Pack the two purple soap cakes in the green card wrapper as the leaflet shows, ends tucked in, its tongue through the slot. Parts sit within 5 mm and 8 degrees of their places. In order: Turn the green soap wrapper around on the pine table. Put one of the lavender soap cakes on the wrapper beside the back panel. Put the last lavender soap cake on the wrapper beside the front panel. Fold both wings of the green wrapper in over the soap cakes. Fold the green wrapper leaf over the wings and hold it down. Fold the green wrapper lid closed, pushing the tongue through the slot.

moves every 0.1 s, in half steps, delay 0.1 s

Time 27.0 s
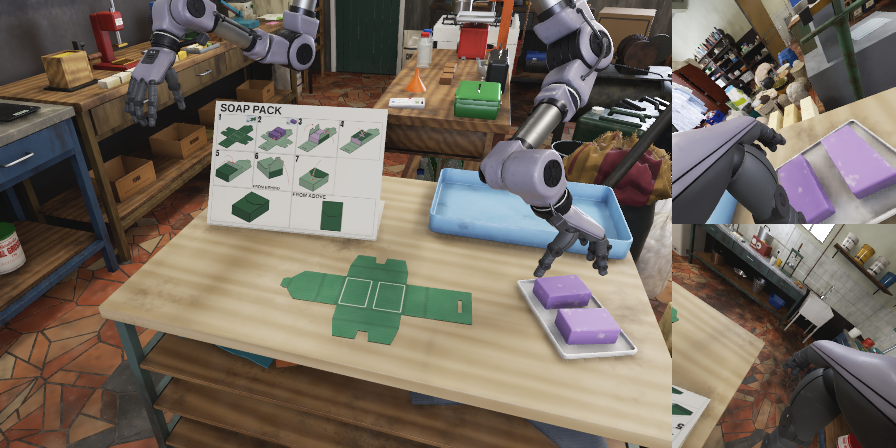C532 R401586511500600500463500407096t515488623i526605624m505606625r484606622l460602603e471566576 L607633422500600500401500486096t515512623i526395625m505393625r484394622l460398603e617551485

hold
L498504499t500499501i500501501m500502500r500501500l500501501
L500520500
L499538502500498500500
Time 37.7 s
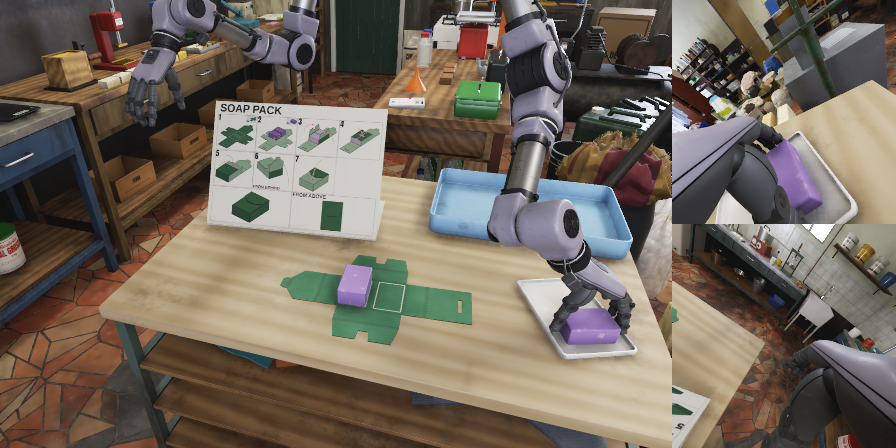C532 R401586511500600500463500407096t515488623i526605624m505606625r484606622l460602603e471566576 L608645399500600500400500498093t516506624i525400625m505397625r484396622l461399604e593557470

Lt499494500i500499500m500511500r501510500l502507503
Lt500493501i500501500m500499500
Lt501481501i499508501m500500501r500501500
Lt502470499i499515501m500504500r500502500
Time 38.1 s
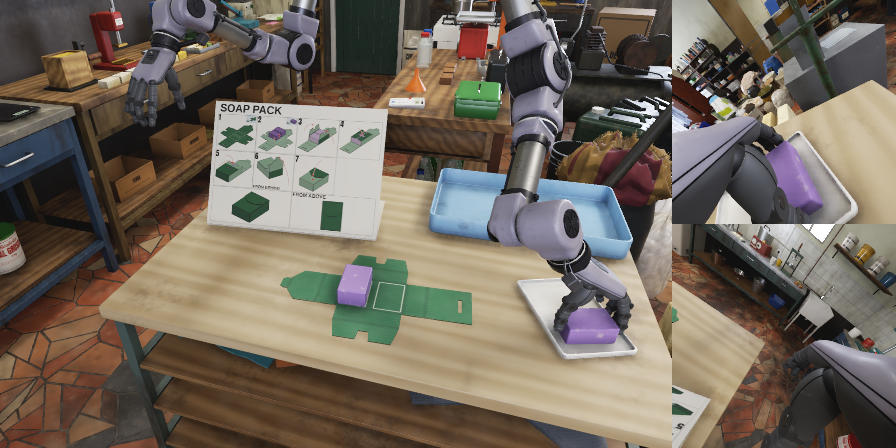C532 R401586511500600500463500407096t515488623i526605624m505606625r484606622l460602603e471566576 L608645399500600500400500498082t515500624i525404626m505403626r485404622l463411609e593557470

Lt502468498i499516501m500507500r500504500
L500494500t502468498i499517501m500507500l500498499
L500484500m500507500r500505501
L496468501r500506501
L484450504500506500500
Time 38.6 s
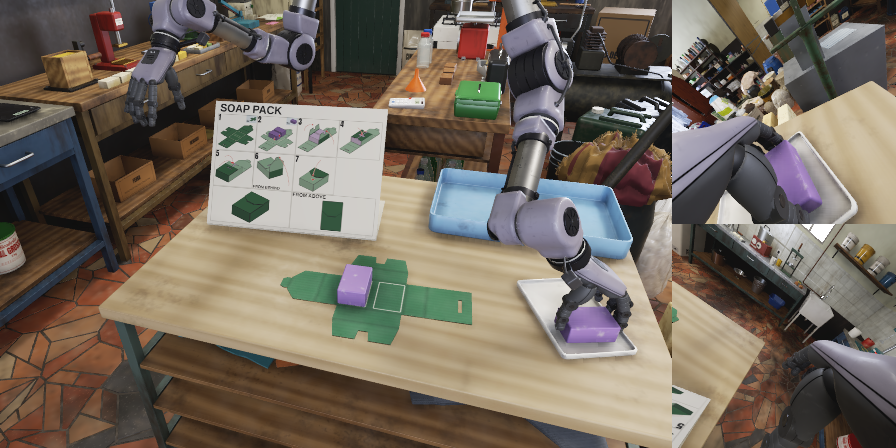C532 R401586511500600500463500407096t515488623i526605624m505606625r484606622l460602603e471566576 L607643399500600500400500498080t515499625i525404625m505404626r485404622l463412609e596556471

L461442511500518500500r500505500
L435446522502536501500
L409460531502556501500
L395480535500572500500
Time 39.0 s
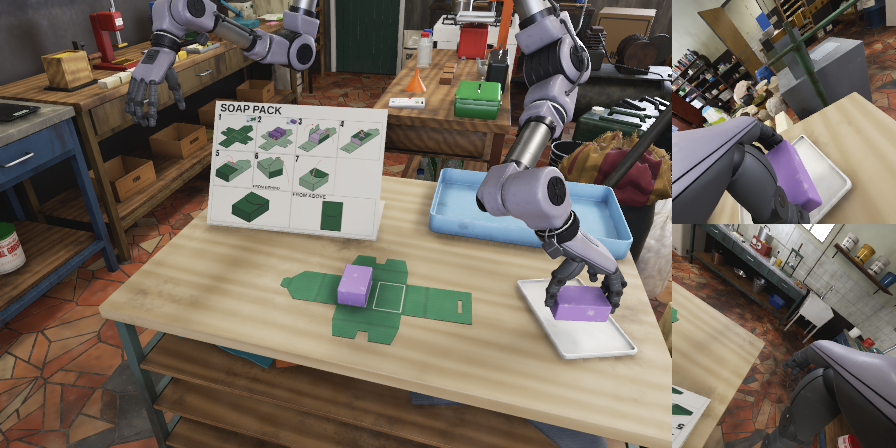C532 R401586511500600500463500407096t515488623i526605624m505606625r484606622l460602603e471566576 L596631402500600500402500519080t515499625i525404625m505404626r485404622l463412609e605556480

L388494537500578500500
L382498537502576501500
L382500537501570502500
L380500536499570502500
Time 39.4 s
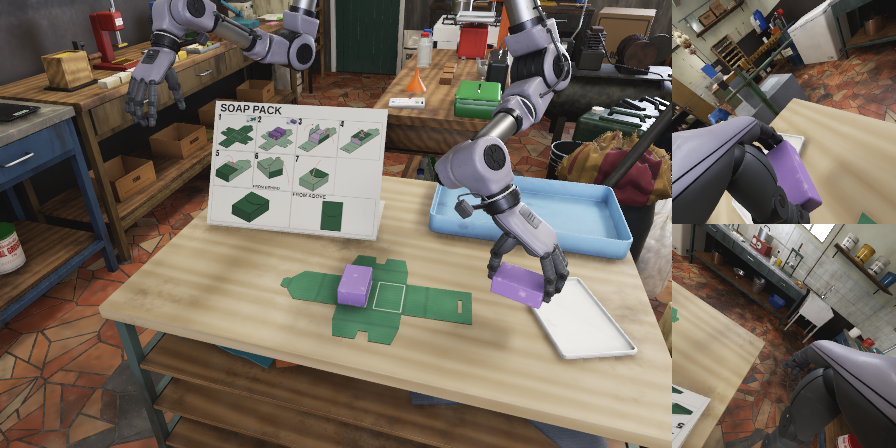C532 R401586511500600500463500407096t515488623i526605624m505606625r484606622l460602603e471566575 L575629410501600500423500564080t515499625i525404625m505404626r485404622l463412609e601562491

L386502538499568502500
L384502538499568502500
L384506536499570502500
L389514535502574501500
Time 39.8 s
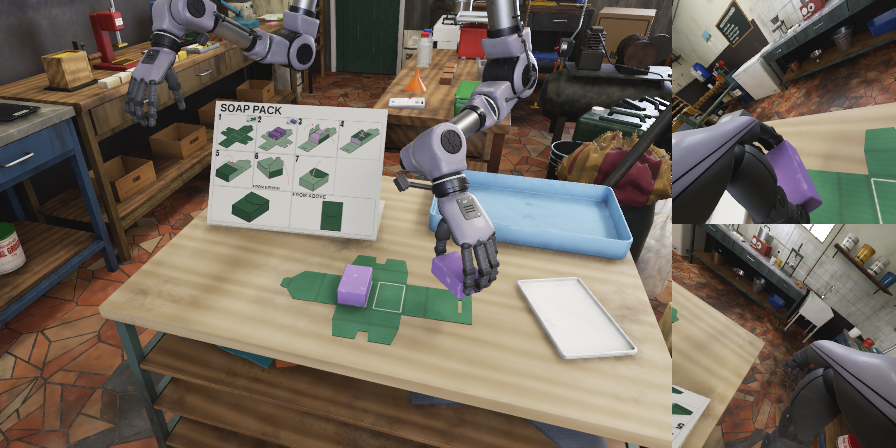C532 R401586511500600500463500407096t515488623i526605624m505606625r484606622l460602603e471566575 L546629419501600500472500596080t515499625i525404625m505404626r485404622l463412609e588568508

L398528532502572501500
L417544525499556502500
L447544517499536502500
L470536510501518502500
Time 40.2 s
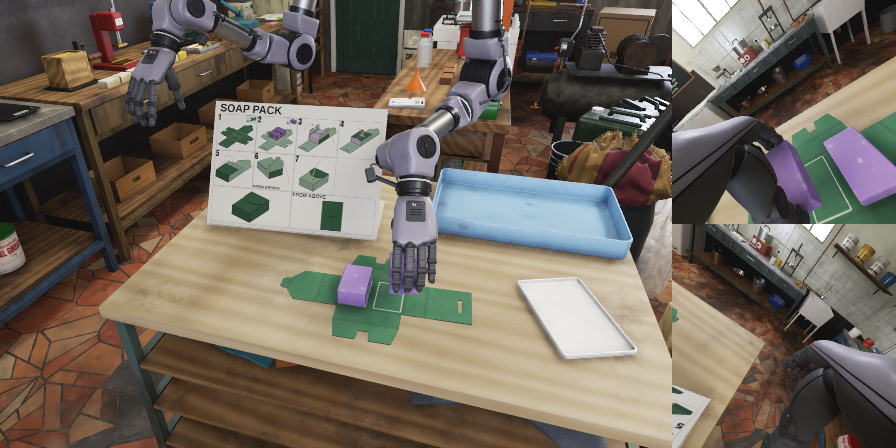C532 R401586511500600500463500407096t515488623i526605624m505606625r484606622l460602603e471566575 L526636425501600499518500598080t515499625i525404625m505404626r485404622l463412609e579569512

L489520503
L498508501
hold
hold
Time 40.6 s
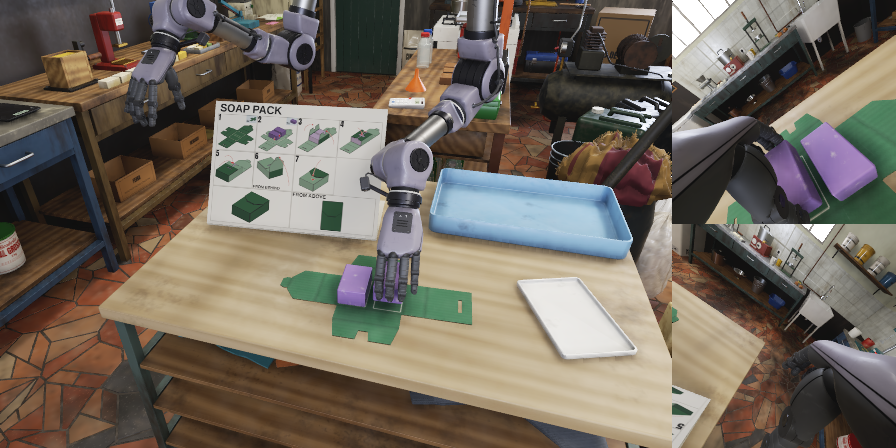C532 R401586511500600500463500407096t515488623i526605624m505606625r484606622l460602603e471566576 L524640426500600500523500597080t515499625i525404625m505404626r485404622l463412609e578569512

hold
hold
L500510500
L499520502
L499520502t503469498r500506501
